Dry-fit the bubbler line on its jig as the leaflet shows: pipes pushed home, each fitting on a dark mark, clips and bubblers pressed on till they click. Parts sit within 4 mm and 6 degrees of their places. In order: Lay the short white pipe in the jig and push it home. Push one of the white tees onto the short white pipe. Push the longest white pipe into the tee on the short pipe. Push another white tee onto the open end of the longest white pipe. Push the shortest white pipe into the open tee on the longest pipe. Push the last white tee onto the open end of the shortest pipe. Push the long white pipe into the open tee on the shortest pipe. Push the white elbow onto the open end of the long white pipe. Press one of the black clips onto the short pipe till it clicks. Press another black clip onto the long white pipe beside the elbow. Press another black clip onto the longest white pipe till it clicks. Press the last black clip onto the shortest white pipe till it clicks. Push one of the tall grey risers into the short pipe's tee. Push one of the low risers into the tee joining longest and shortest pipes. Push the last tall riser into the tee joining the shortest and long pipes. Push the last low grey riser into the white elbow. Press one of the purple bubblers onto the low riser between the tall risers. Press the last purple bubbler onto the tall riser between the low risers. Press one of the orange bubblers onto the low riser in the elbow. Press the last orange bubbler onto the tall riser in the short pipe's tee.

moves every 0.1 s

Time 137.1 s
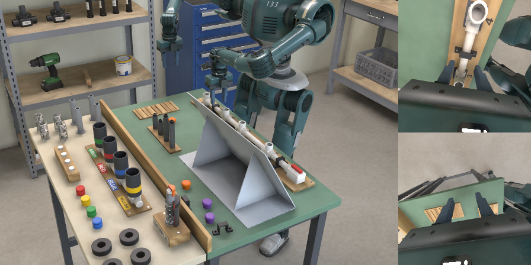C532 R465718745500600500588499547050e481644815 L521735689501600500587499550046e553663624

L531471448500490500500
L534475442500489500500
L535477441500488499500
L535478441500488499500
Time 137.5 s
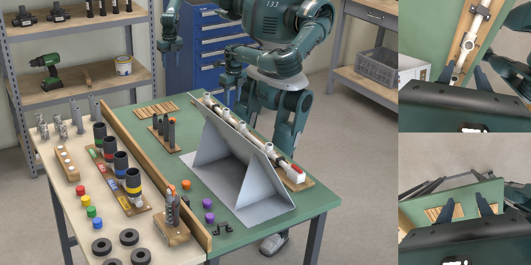C532 R465718745500600500588499547050e481644815 L532725669501600500579499561046e574653605

L536478441499488499500
L535480445499489500500
L533482450500490500500e567480489
L524486463500493499500e549484495
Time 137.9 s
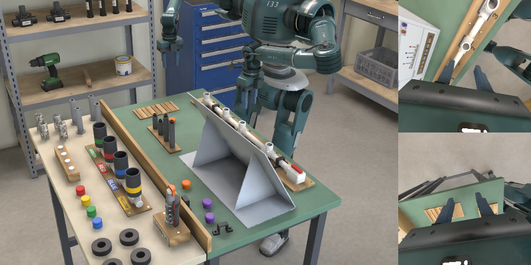C532 R465718745500600500588499547050e481643815 L548715643501600500567500574046e604645595

L515491477500496499500e531493499
L507497490e514499500
L503499496
hold
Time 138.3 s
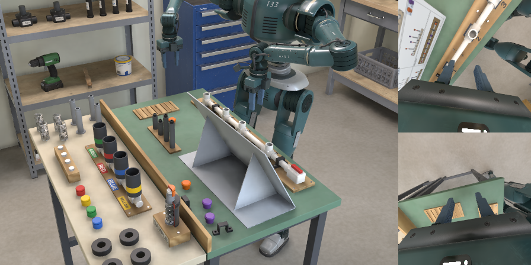C532 R465718745500600500588499547050e481644815 L552713637501600500564499577046e613643595

hold
hold
B500501499
B499503496
B497506491
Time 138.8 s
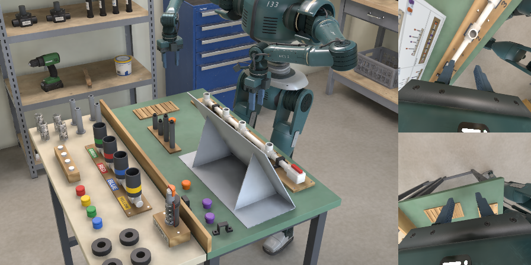C532 R465718745500600500589499546050e482644815 L552713637501600500564499576046e612643595

B495509486
B493512481
B492514476
B491517472
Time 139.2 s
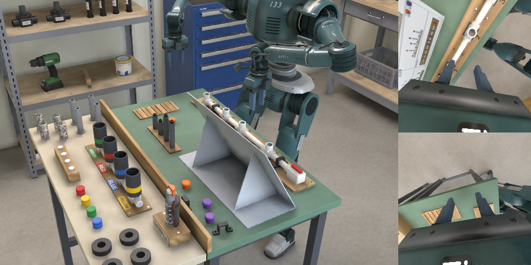C532 R472718750500600500591499542050e492644819 L553713637501600500568499573046e611643592

B490521468
B488524463
B487526459
B486528455
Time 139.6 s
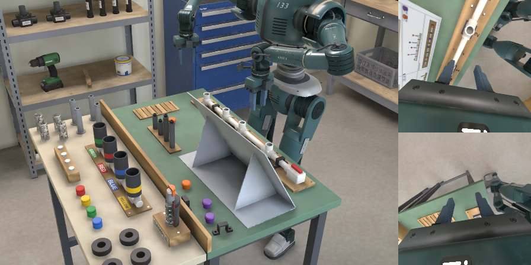C532 R483718756500600500594499533050e512644824 L554713636501600500575499567046e607643585

B485530452
B484532448
B483534446
B482537442
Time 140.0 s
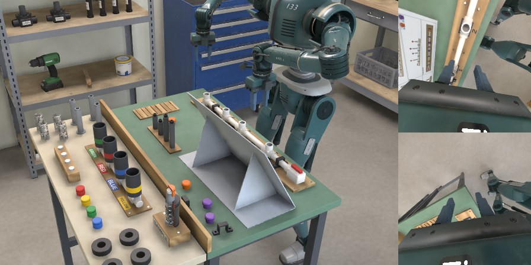C532 R505718765500600500598499517050e542644827 L555713636502600500585499553046e600643577

B482538441
B481540438
B481540436
B480541435
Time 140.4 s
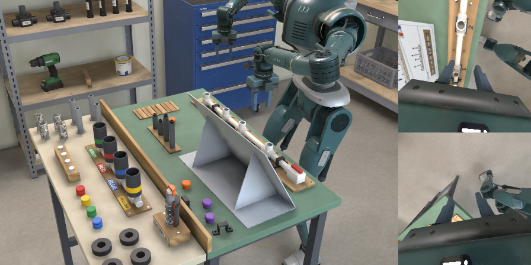C532 R531718771500600500600500499050e578644825 L557713634501600499593499537046e590643569

B480541435
B480543434
B480543433
B480542434
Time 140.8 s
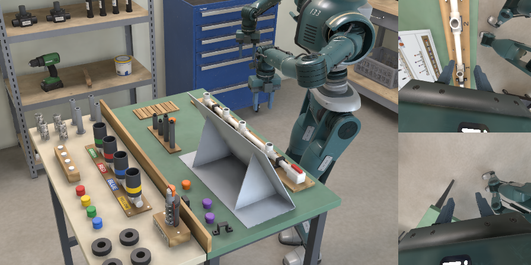C532 R559718771500600500598500480050e616644815 L558713632501600499598499519046e578643562

B480542434
B481542434
B481541436
B481539438
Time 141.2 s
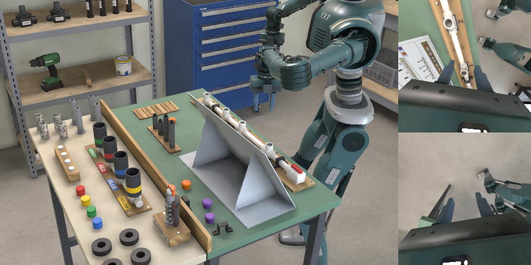C532 R583718768500600500593500464050e651644799 L559712630501600499600499502046e565643557

B481538439
B482537441
B483536444
B484534447
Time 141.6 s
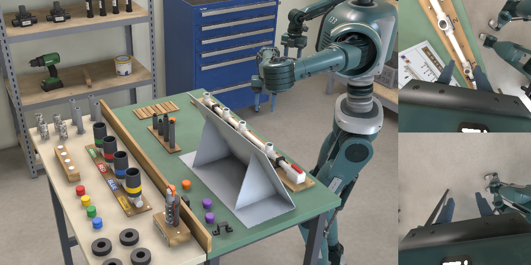C532 R610718758500600500584500446050e679644779 L560712628501600499598499482046e553643556

B484531450
B485529454
B487527458
B488524461
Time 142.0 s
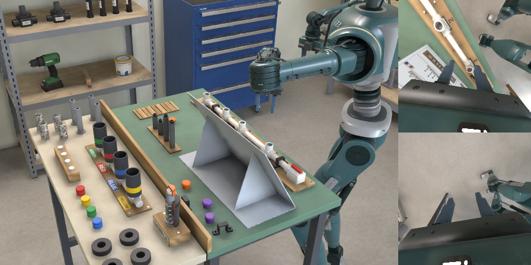C532 R628718748500600500576500435050e699644759 L560712627501600499595499469046e543643556

B489521465
B490519470
B492517474
B493513479
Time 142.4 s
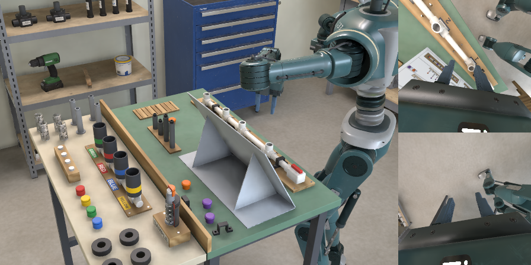C532 R639718741500600500570500428050e710644745 L560712626501600499592499460046e537643556

B494510483
L500500501 B496507488
B498504493
hold
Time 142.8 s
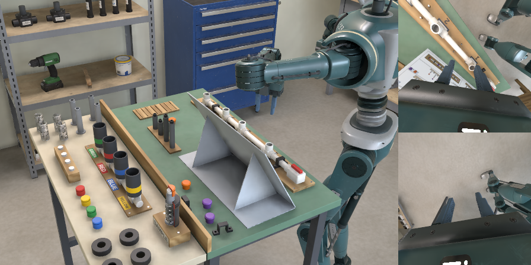C532 R643718737500600500567500426050e715644739 L560712625500600499590499457046e534643557

hold
hold
hold
hold
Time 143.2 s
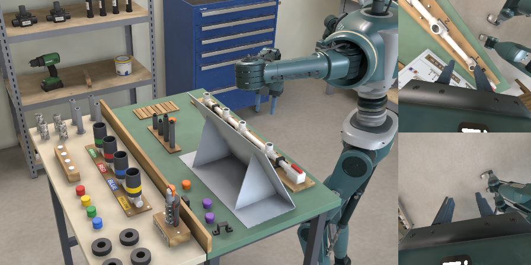C532 R643718737501600500567499426050e715644739 L560713626501600499590499457046e534643557

L496495491500497500500
L492487481500494500500
L485477465500490500500
L479469453500486500500
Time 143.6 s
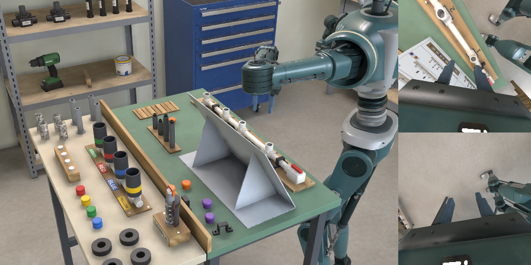C532 R643718738500600500567499426050e715644739 L555706615501600499594499467046e538641546

L476465446500484500500
L476464443500483500500
L476464443500483500500
L475464443500483500500
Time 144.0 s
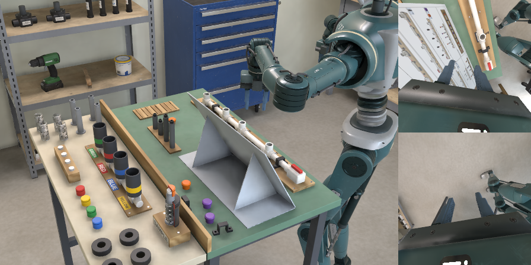C532 R643718737500600500567499426050e715644739 L545691592500600500600500491046e557640521

L475465442499484500500
L475468440499484500500
L475473439500484500500e535512482
L475478438500485500500e528513487
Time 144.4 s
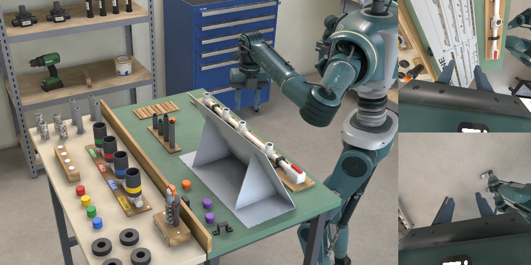C532 R643718737500600500567499426050e715644739 L534678568500600501599500514046e574644509

L476485438499487500500e524509490
L477492439499489500500e522498491
L479501441499492500500e523491491
L481510443499494500500e521486492
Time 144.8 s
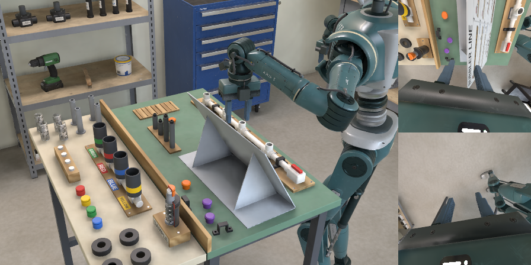C532 R643718737500600500567499426050e715644739 L526675546501600501596499527046e585645505

L483519448499496500500e518487494
L484527451e515491497
L486538455e510497497
L487547459
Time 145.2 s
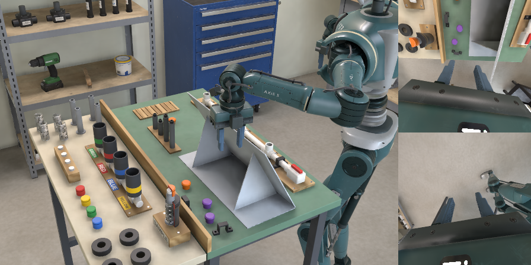C532 R643718737501600500567499426050e715644739 L519689523501600501595499530046e591641504

L489555465499500501500
L491562470
L493567478
Re500499500 L495568484e484505504
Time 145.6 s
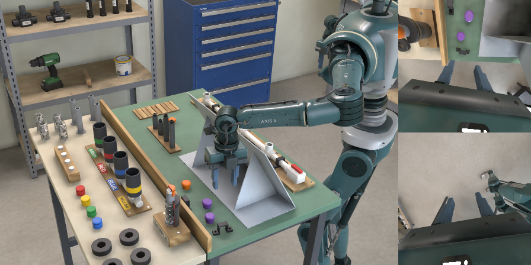C532 R643718737500600500567500426050e715644739 L516711513500600501595499531046e589641504

L496567490e479505506
Re500500500 L497562494e476505508
L499546497499501500500e480503508
L499528499e486502506
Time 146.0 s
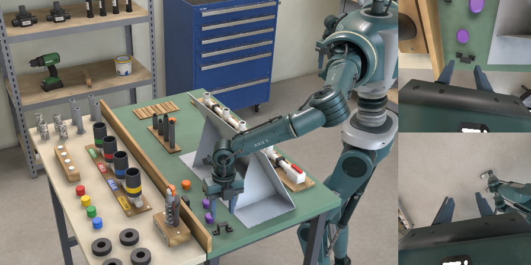C532 R643718737501600500567499426050e715644739 L515737510501600500595499530046e580643507

L500514499e492502504
L500505500
hold
hold
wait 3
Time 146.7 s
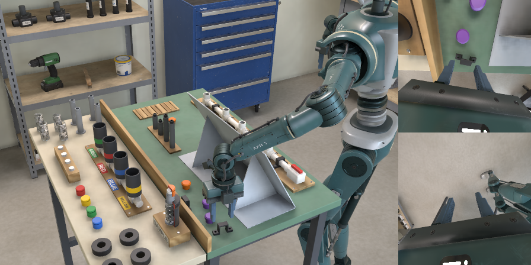C532 R643718737501600500567499426050e715643739 L515739510500600500595500530046e578643508

L501505500
L503511500500499501500
L503518500
L502522500
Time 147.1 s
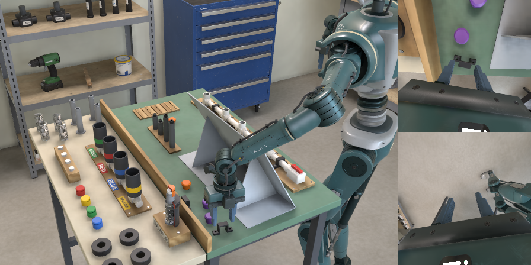C532 R643718737500600500567499426050e715643739 L516744510500600500595500531046e577643508

L501519500
L500512500
L500505500
L500502500
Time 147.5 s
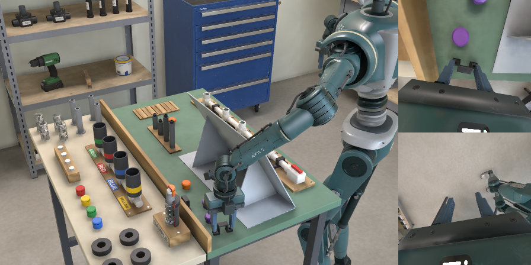C532 R643718737501600500567499426050e715643739 L516749510499600500595500531046e573644510

hold
hold
L500500500500500500460
L500500500500500500460
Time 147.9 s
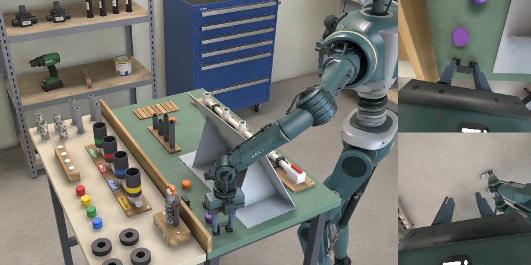C532 R643718737501600500567499426050e715643739 L516749510499600500595500531036e573644510

L500500500500500500460
hold
hold
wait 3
L500490501
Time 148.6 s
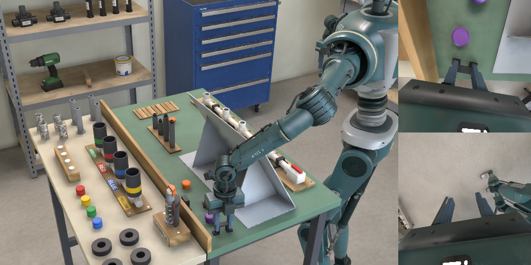C532 R643718737501600500567499426050e715643739 L516749510500600500595500531030e573644510

L500476501
L501457501
L501442502500501500500
L501435504500503499500
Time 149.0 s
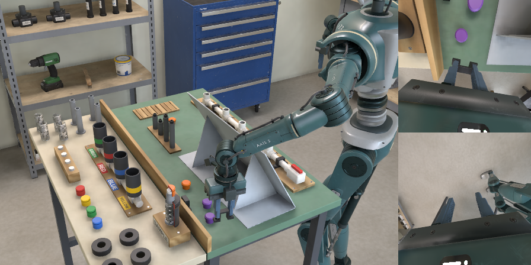C532 R643718737501600500567499426050e715643739 L516733510499600500595501530030e583642506

L502433507500505499500
L502435511500507499500
L503438514500509500500
L504443518500511500500
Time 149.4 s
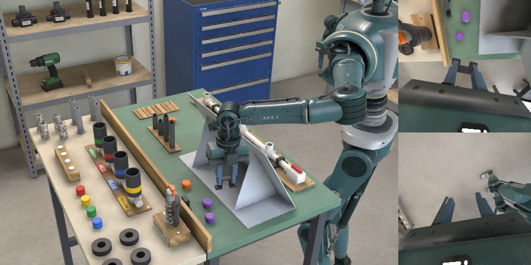C532 R643718737501600500567499426050e715643739 L517705515499600500598501521030e591639503

L505448521500513499500
L505455524501515499500
L505461527501517499500
L506466532500520499500e491503502
